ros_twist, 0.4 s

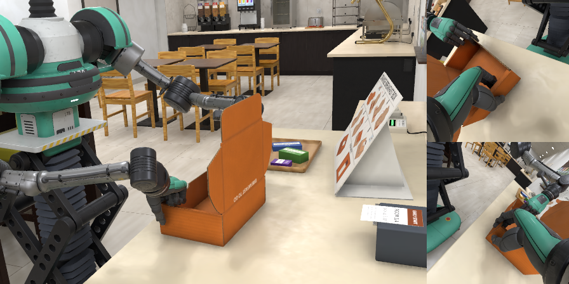R 413 -126 43, -7 19 -98, -23 95 20, 10, tips 17 38 123, 26 71 125, 8 54 126, -10 44 55, -22 41 50. L 473 108 29, 6 15 -99, 30 94 16, 4, tips 16 -33 124, 23 -54 126, 5 -50 124, -10 -43 56, -22 -42 51. Base. Camera 943 -921 495, -43 86 -28, 90 43 -5

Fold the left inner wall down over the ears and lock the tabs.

right_twist: {linear: {x: 0.000, y: 0.000, z: 0.000}, angular: {x: 0.00, y: 0.00, z: 0.00}}
right_gripper: {position: 0.000}
right_thumb: {thumb_x: 0.000, thumb_y: 0.000, thumb_z: 0.000}
right_index: {index_x: 0.000, index_y: 0.000, index_z: 0.000}
right_middle: {middle_x: 0.000, middle_y: 0.000, middle_z: 0.000}
right_ring: {ring_x: 0.000, ring_y: 0.000, ring_z: 0.000}
right_little: {little_x: 0.000, little_y: 0.000, little_z: 0.000}
left_twist: {linear: {x: -0.001, y: 0.004, z: 0.000}, angular: {x: -0.10, y: 0.05, z: 0.00}}
left_gripper: {position: 0.000}
left_thumb: {thumb_x: -0.004, thumb_y: 0.004, thumb_z: 0.002}
left_index: {index_x: 0.000, index_y: 0.000, index_z: 0.000}
left_middle: {middle_x: 0.000, middle_y: 0.000, middle_z: 0.000}
left_ring: {ring_x: 0.000, ring_y: 0.000, ring_z: 0.000}
left_little: {little_x: 0.000, little_y: 0.000, little_z: 0.000}
cmd_vel: {linear: {x: 0.000, y: 0.000}, angular: {z: 0.000}}
